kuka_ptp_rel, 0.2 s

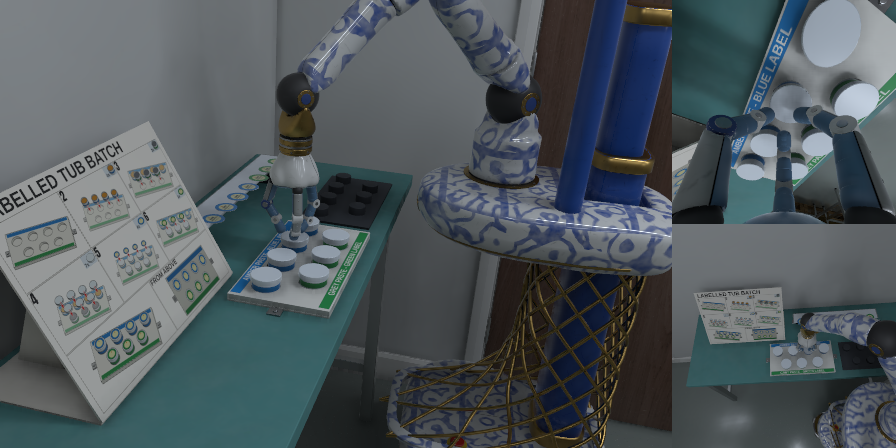R joints -37 38 0 98 0 43 -136, 449 297 62, 1 1 -100, -99 13 0, 26, tips 0 -21 147, 18 10 146, -18 10 147. Torso joints 500. Base. Camera 192 1422 578, 14 -91 -40, -98 -18 6

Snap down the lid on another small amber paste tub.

PTP_REL {A1 1.11, A2 -0.52, A3 0.37, A4 1.83, A5 -0.79, A6 -1.29, A7 -2.34}
